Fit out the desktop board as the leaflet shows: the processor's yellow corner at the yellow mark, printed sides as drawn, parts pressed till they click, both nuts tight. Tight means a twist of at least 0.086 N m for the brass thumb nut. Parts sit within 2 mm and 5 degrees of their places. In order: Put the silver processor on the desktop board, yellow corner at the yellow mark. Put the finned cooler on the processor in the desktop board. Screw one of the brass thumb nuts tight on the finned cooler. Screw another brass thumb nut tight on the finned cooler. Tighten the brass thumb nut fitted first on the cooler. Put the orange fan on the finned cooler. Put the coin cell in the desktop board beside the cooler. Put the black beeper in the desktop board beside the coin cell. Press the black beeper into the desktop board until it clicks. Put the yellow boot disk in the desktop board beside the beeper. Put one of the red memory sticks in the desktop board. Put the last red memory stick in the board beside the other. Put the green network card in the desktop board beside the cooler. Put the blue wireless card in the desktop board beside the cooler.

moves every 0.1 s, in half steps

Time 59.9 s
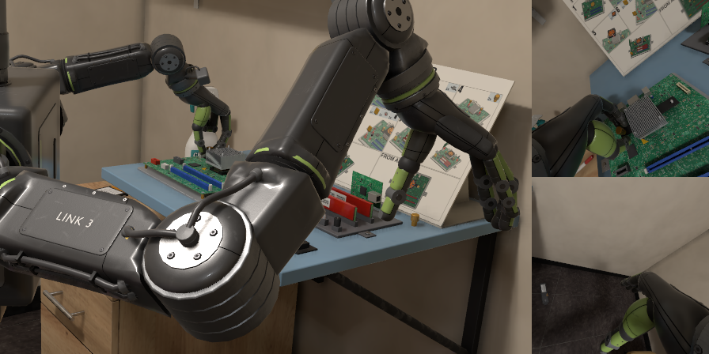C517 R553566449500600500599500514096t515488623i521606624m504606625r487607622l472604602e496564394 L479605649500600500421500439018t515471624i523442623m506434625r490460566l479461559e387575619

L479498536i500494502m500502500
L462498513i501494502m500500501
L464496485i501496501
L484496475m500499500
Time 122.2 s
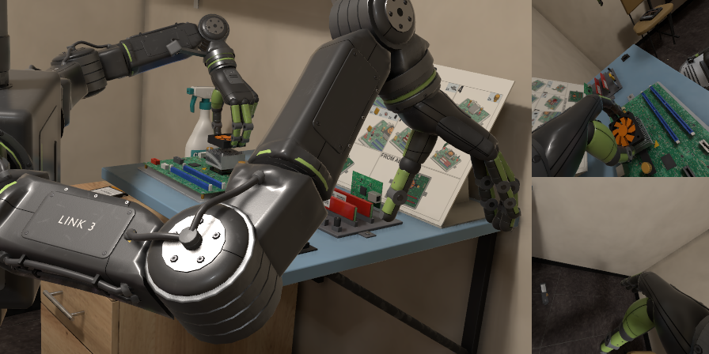C517 R553566449500600500599500514096t515488623i521606624m504606625r487607622l472604602e496564394 L487596639500600500439500579053t515488624i524420625m506420625r490458556l478458551e414567624

L499504498
L499506498
L497506500503500500500
L497506500
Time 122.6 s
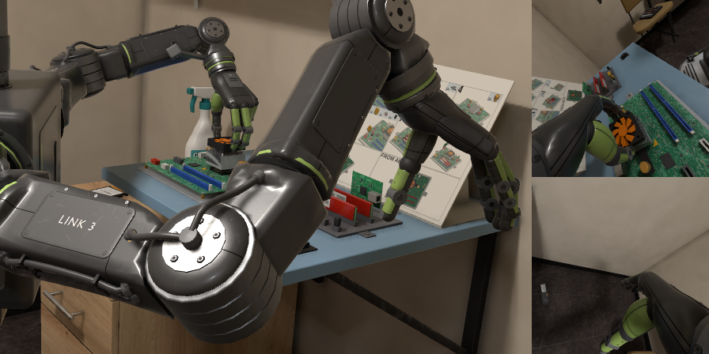C517 R553566449500600500599500514096t515488623i521606624m504606625r487607622l472604602e496564394 L487598640500600501439499579053t515488624i524420625m506420625r490458556l478458551e414567624

L498506497
L498508497
L499506498
L499502498
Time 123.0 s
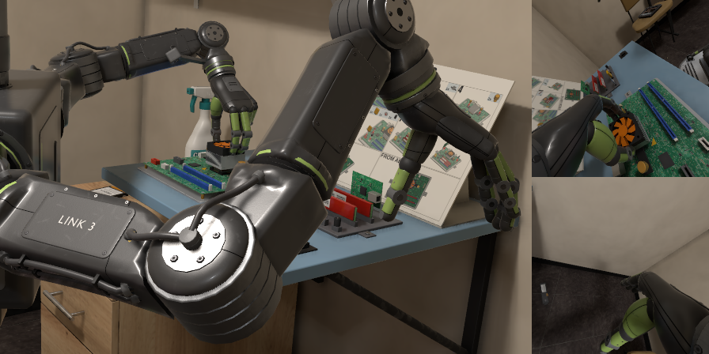C517 R553566449500600500599500514096t515488623i521606624m504606625r487607622l472604602e496564394 L487600640500600501439499579053t515488624i524420625m506420625r490458556l478458551e413567624

hold
hold
L499506498t501475496i500511499m500512497l500500501
L499514498t502464491i499517497m499517495
L499520498500500500500t502463490
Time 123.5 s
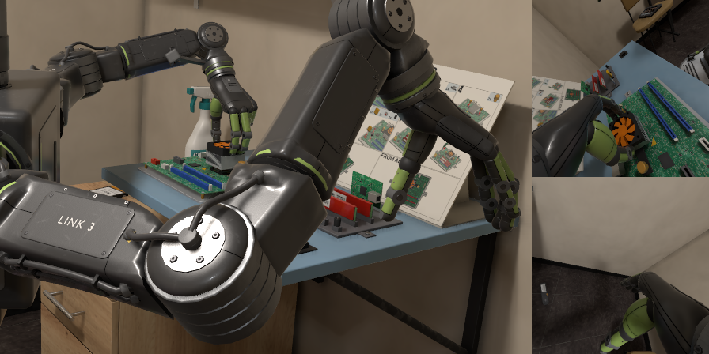C517 R553566449500600500599500514096t515488623i521606624m504606625r487607622l472604602e496564394 L487601640500600501439500579052t515488624i524420625m506420625r490458556l478458551e412567624

L499524498t503462490i498518497m499518495
L500526500i498518497m500517496r499499500
Ll501500500
L500516500
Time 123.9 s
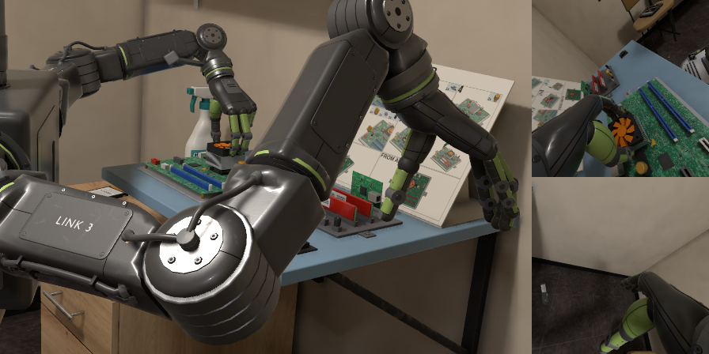C517 R553566448500600500599500514096t515488623i521606624m504606625r487607622l472604602e496564394 L487601639501600501439500579052t514488624i523421625m506421624r490457556l478458551e412568624

L500508500
L500502500
L499494498
L500494497t503463491
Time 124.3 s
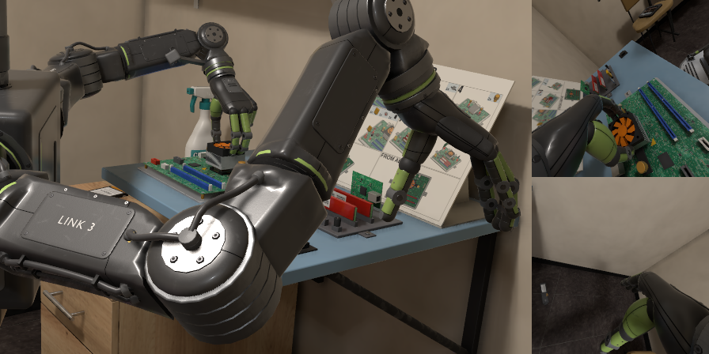C517 R553566449500600500599500514096t515488623i521606624m504606625r487607622l472604602e496564394 L487601640500600501439499579052t515487624i523421625m506420625r490457556l478458551e413568624

Lt503465492m500517496
Lt502466492i499517497m500516496
Lt502467493i499516498
Lt501475496i499512499m500511498
Lt500492500i499504500m500504500
L499492498t500501500i500499500m500499500
L499484498t500503500i500497500m500497500
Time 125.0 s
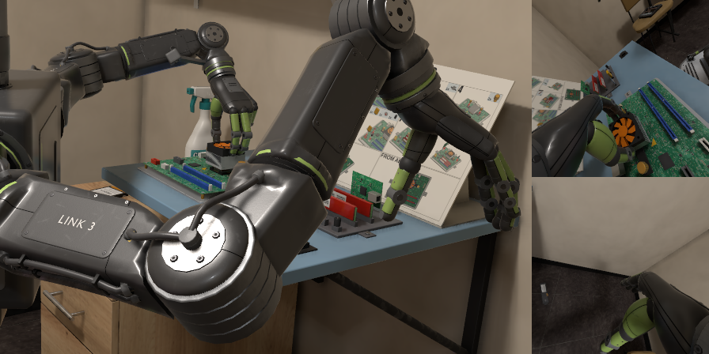C517 R553566449500600500599500514096t515488623i521606624m504606625r487607622l472604602e496564394 L487601639500600501439499579055t515490625i524420625m506420625r490457556l478458551e413568624

L499476498t500504500i500495500m500495500
L499474498t500507500i500492500m500492500r500502503l500501501
L499476498t500504500i500495500m500496500r500501503l501503503
Lt500501500i500498500r500502506l501502505
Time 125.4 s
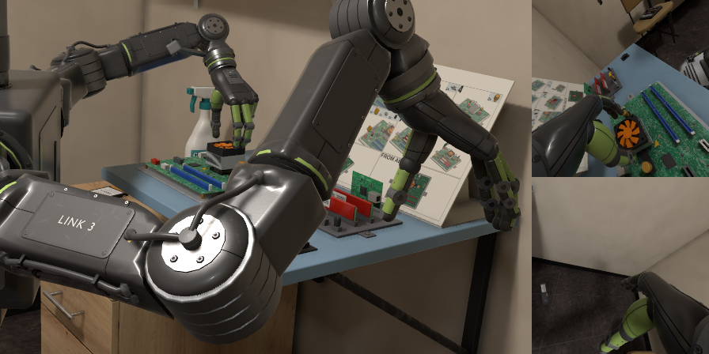C517 R553566449500600500599500514096t515488623i521606624m504606625r487607622l472604602e496564394 L487596639500600501439499579068t515496625i524412626m506412625r490458558l478460553e414567624

L499494498t500498500r500500504l500501503
Lr500500504l500500502
Lr500500502l500500502
Lr500500502
Lt500502500i499498500m500505499r500501501
